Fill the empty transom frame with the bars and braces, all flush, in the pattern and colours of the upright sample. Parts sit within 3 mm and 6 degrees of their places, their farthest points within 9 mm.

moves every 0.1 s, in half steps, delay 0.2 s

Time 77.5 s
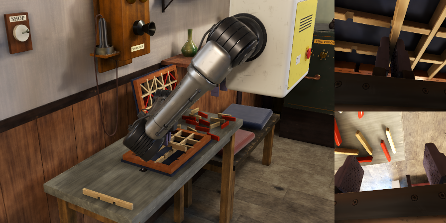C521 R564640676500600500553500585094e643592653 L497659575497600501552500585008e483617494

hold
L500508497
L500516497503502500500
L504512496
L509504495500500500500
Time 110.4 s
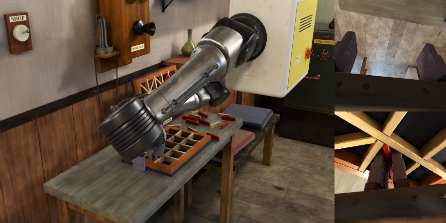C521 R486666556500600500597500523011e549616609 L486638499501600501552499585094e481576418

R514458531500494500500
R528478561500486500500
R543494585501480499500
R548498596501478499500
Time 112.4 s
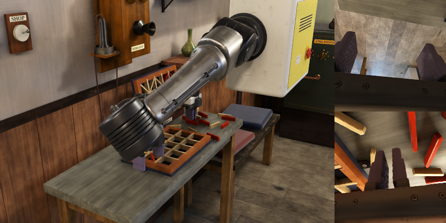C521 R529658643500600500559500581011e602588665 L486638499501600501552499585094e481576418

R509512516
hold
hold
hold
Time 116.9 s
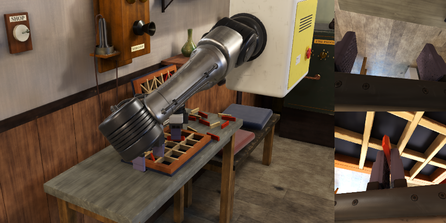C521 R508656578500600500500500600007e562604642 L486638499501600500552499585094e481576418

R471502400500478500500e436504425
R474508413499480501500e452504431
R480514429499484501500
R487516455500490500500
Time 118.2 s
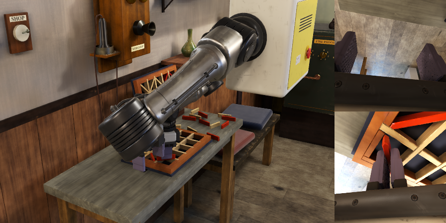C521 R499660548500600499477501597007e543607617 L486638499501600501552499585094e481576418

R499518499
R500526500
R503526500
R503524503
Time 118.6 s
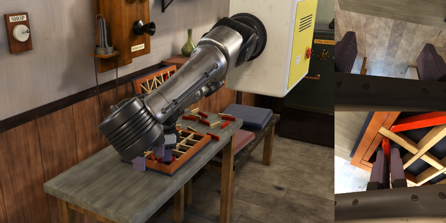C521 R499663548500600499477501597007e544608616 L486638499501600501552499585094e481576418

R501514501
R500504500
R500502500
hold
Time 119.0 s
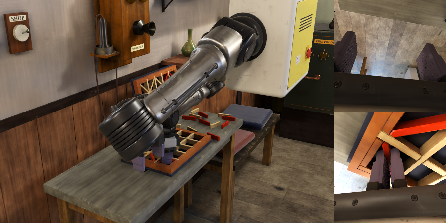C521 R499666548500600499477501597007e545609616 L485638499501600501552499585094e481576418

hold
R500502500500500500510
R500502500500500500505
hold
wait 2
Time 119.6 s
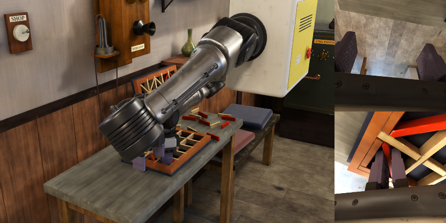C521 R499666548500600499477501597014e544609615 L486638499501600501552499585094e481576418

hold
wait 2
R500474500
R501452504
R508458525500510500500
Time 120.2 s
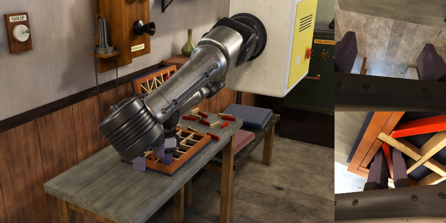C521 R499666548500600499477501597012e544609615 L486638499501600501552499585094e481576418

R520480549499522499500
R530494570499532499500e542500559
R532498578500536500500
R532500581501536501500
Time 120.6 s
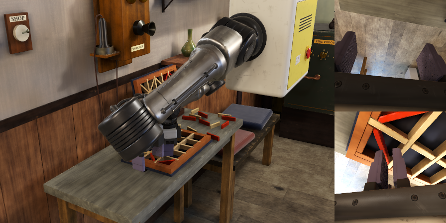C521 R501658553500600499484501599012e546608621 L485638499501600501552499585094e481576418

R532500578501536499500
R532500578501536499500
R532502581500536500500
R533502583500536500500
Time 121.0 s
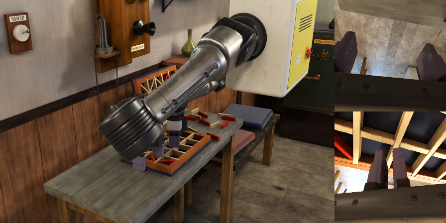C521 R508658570500600499511501599012e558608634 L486638499501600501552499585094e481576418

R532500581501536499500e562486549
R532500578501536499500e560484546
R531500580500536500500e563484543
R532500581500538500500e567482539
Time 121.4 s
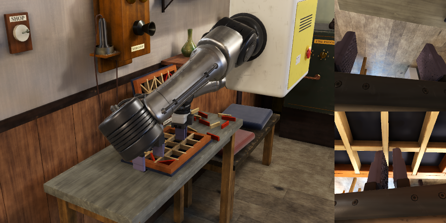C521 R515658587500600499537501593012e572607645 L486638499501600501552499585094e481576418

R533500583500536500500e566480535
R533502580501536499500e563478532
R532504578501536499500e561478529
R528506574500534500500e557478525
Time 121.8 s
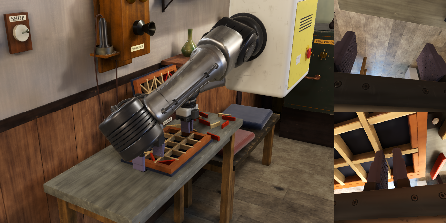C521 R521658604500600499561501579012e586603654 L486638499501600501552499585094e481576418

R527508567500530500500
R518512548500524500500
R511514528500516500500
R505510512
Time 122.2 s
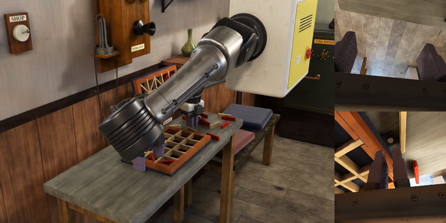C521 R528659620500600500579500562012e598598659 L486638499501600501552499585094e481576418

hold
hold
hold
R497504503500500500512
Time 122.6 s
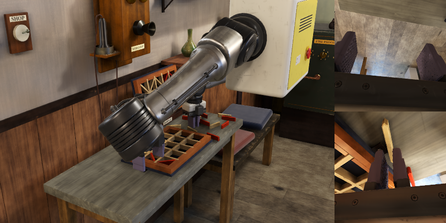C521 R529661624500600500583500556012e601598660 L486638499501600501552499585094e481576418

R496510504
R495512507
R495510507
R495510507
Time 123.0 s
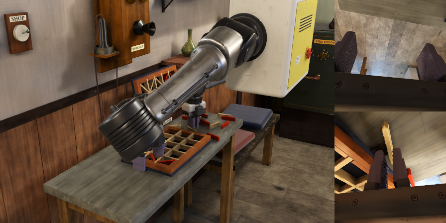C521 R529662625500600500583500556014e601598659 L486638499501600501552499585094e481576418

R495512507
R498518504
R499524501
R500518500
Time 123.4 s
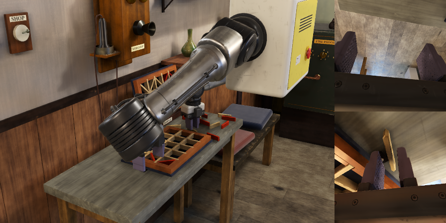C521 R528664626500600500583500556024e600599659 L486638499501600501552499585094e481576418

hold
hold
hold
R500500500501500499476
hold
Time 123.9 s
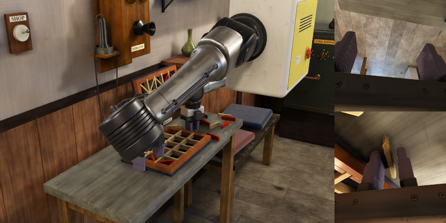C521 R528668626500600500583500556024e600600658 L486638499501600501552499585094e481576418

hold
hold
hold
hold
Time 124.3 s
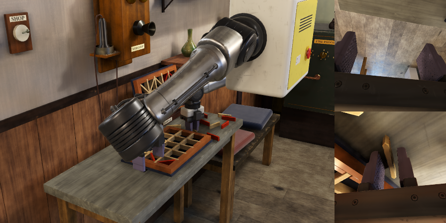C521 R528668626500600500583499556021e600600658 L486638499501600501552499585094e481576418

hold
hold
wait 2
R500470500
R497442497500502500500
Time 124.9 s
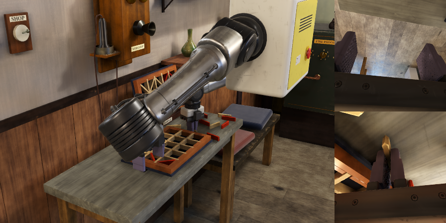C521 R528668626500600500583499556007e600600658 L486638499501600501552499585094e481576418

R481442482499506501500
R464462462499508501500e459506493
R445478441500512500500e435520478
R435490430500514500500e423530464
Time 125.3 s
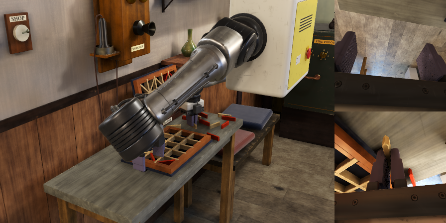C521 R527659625500600500584500554007e599598659 L486638499501600501552499585094e481576418

R431496425500514500500
R431500428500514500500
R432500427500514500500
R432500427500514500500
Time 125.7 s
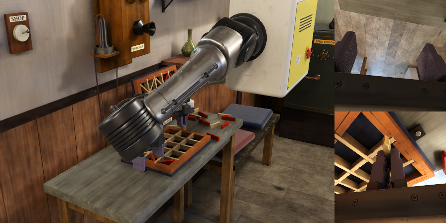C521 R514656611500600500589500546007e584603653 L485638499501600500552499585094e481576418

R431500428500514500500
R431500428500516500500e424512439
R431500428501516501500e427506436
R433504428500514503500e433506434
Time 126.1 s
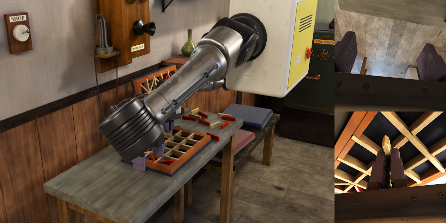C521 R499656596501600500593499537007e568609640 L486638499501600500552499585094e481576418

R441510437499512501500
R453514450500510500500
R471514470500506500500
R487514485501504501500
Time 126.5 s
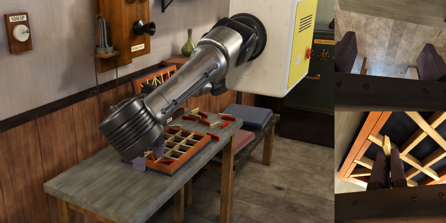C521 R485657581500600500596500526007e553611626 L486638499501600500552499585094e481576418

R497510497
hold
hold
hold
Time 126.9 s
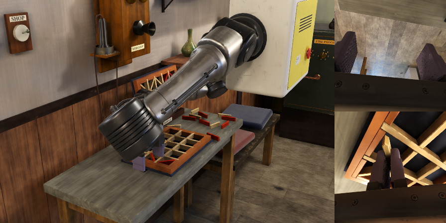C521 R481660576500600501597500523007e550611621 L486638499501600501552499585094e481576418

R501504499499500501500
R501508499
R501510499
R500510500
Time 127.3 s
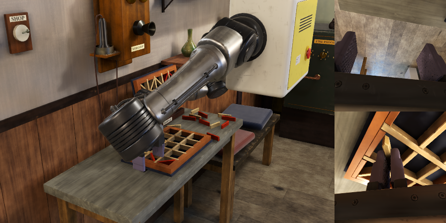C521 R481660576500600500597500523007e550611621 L486638499501600501552499585094e481576418

R500516500
R500526500
R503530500
R503526500
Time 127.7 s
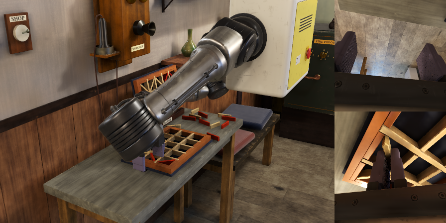C521 R481662576499600500597501523007e551612620 L486638499501600501552499585094e481576418

hold
R500504500
hold
hold
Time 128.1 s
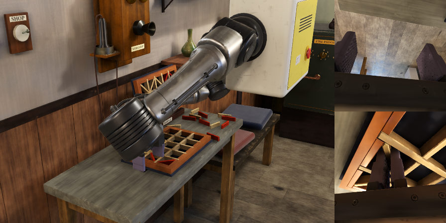C521 R481666576499600500597501523007e551613619 L486638499501600501552499585094e481576418

R500500500
hold
hold
hold
R500500500500500500510
R500500500500500500504
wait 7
